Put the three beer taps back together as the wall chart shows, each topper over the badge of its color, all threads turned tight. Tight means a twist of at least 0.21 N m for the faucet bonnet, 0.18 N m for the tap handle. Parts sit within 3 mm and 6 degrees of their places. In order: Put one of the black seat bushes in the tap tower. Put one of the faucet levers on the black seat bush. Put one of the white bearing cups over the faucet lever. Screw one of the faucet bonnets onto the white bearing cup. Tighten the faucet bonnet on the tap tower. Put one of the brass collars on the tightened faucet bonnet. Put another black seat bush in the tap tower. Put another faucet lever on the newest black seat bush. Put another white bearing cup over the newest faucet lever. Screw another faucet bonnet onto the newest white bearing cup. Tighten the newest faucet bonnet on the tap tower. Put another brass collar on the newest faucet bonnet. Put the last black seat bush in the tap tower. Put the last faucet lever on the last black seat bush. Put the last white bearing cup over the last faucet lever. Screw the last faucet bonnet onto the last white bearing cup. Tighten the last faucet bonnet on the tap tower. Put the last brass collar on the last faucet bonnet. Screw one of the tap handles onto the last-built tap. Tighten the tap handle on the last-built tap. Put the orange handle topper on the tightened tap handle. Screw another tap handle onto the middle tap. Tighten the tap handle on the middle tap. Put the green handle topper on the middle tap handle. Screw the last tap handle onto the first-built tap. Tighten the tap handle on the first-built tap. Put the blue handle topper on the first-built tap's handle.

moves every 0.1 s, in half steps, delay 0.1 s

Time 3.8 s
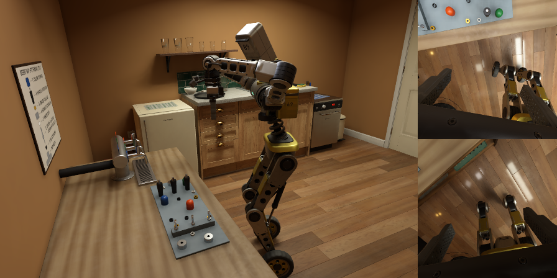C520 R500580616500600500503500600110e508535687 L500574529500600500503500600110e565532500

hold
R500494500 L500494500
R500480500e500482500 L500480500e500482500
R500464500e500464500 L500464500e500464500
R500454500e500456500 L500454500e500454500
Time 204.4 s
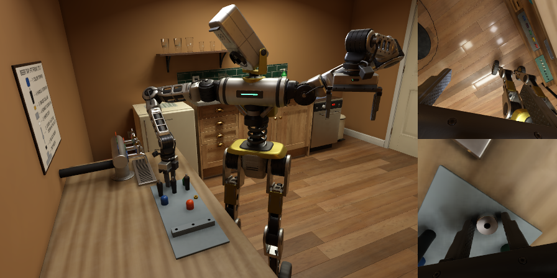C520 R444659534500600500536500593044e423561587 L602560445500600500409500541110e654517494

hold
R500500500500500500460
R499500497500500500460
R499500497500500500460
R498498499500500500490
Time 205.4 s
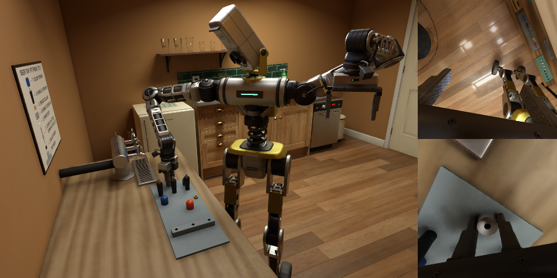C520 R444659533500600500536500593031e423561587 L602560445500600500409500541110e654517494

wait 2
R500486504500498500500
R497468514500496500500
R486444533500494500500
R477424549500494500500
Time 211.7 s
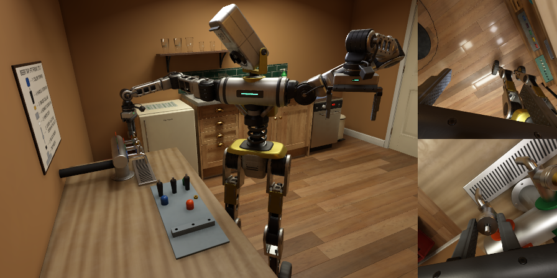C520 R385614601500600500485500401031e450547629 L602560445500600500409500541110e654517494

R497502501500618500500
R497502501502618501500e499494497
R497502501502618501500
R499502502500618500500e502498501
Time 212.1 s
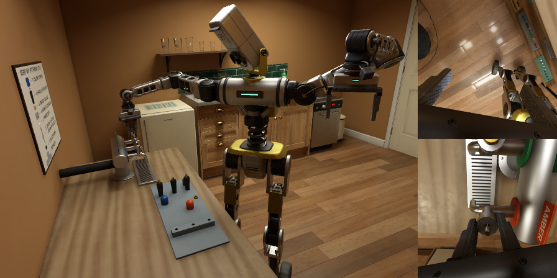C520 R385614600500600500413500450031e450547629 L602560445500600500409500541110e654517494

R499502502500618500500
R499502502500618500500
R499502502500618500500e497490497
R499502502501608498500
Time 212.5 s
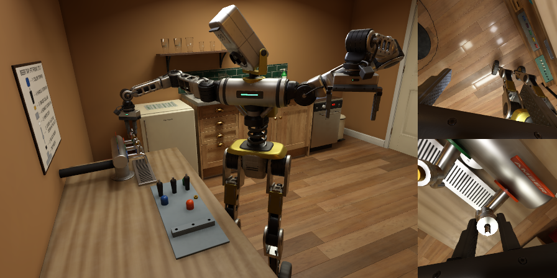C520 R385614600500600500411500546031e450544629 L602560445500600500409500541110e653517494

R499502502500568500500e498500499
R499502502500524500500
hold
hold
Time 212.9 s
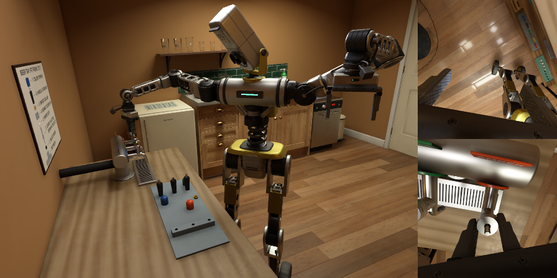C520 R385614601500600500429500571031e450544629 L602560445500600500409500541110e653517494

R499502502500500500510
R499502502500500500508
hold
hold
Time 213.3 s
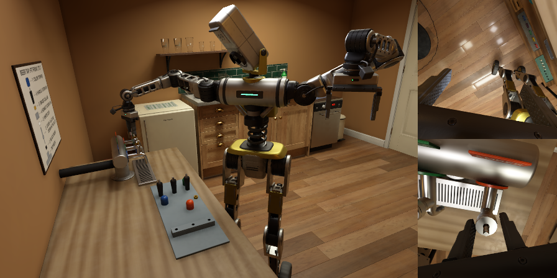C520 R385614601500600500429500571039e450544629 L602560445500600500409500541110e653517494

R501498498500472500500
R500500500500426500500
R500500500500394500500e501510503
R500500500500384500500
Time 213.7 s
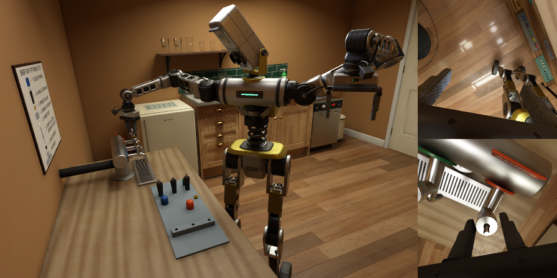C520 R385614601500600500405500530039e450545629 L602559445500600500409500541110e653517494

R500500500500382500500
R500500500500382500500e500506500
R501500498500382500500
R500500500500382500500e503512503
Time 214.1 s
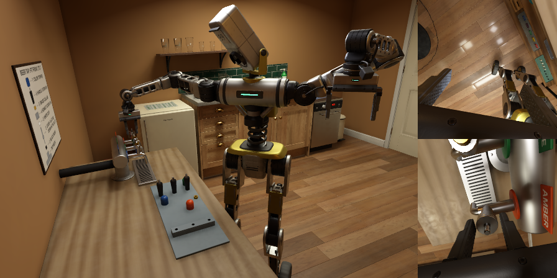C520 R385614601500600500417500444039e450546629 L602560445500600500409500541110e653517494

R500500500499384502500
R500500500499384502500
R500500500500382500500e498504499
R500500500500382500500
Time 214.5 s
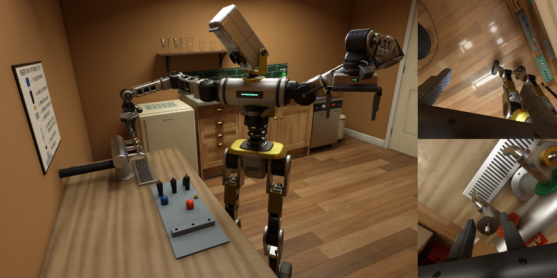C520 R385614601500600500491500400039e450548629 L602560445500600500409500541110e653517494

R500500500500382500500e502506501
R500500500500382500500
R500500500500384500500e503512503
R500500500500384500500
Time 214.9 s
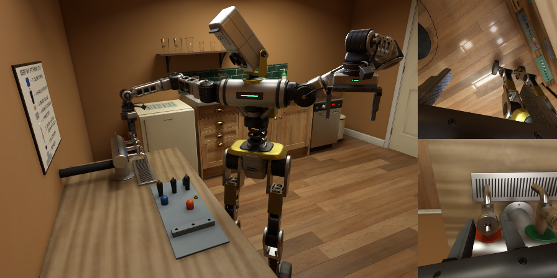C520 R385614601500600500572500430039e450549629 L602559445500600500409500541110e653517494

R500500500500382500500
R500502500500382500500e500502500
R500500500499382502500
R500500500500382500500e500506500
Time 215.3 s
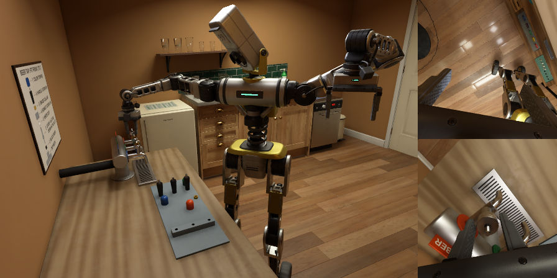C520 R385614601500600500599500513039e450549630 L602560445500600500409500541110e653517494

R500500500500382500500
R498500499500384500500e498506499
R500498500500384500500
R500500500500382500500e498504499
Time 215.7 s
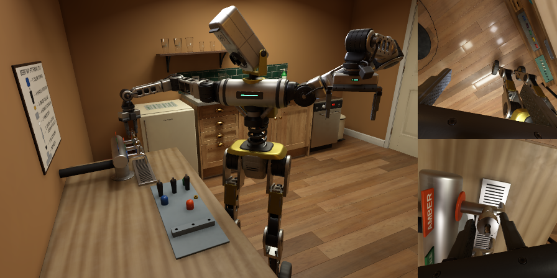C520 R385614601500600500553500585039e450550630 L602559445500600500409500541110e653517494

R500500500500408500500
R500500500500456500500
hold
hold
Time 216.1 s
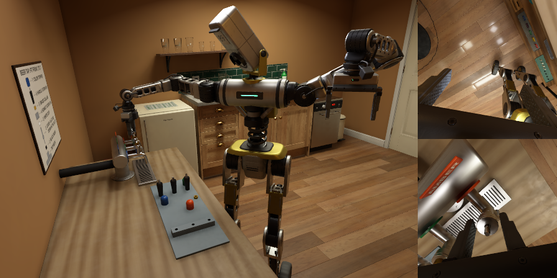C520 R385614601500600500513500599039e450551630 L602560445500600500409500541110e653518494

R499500502500502500461
hold
hold
hold
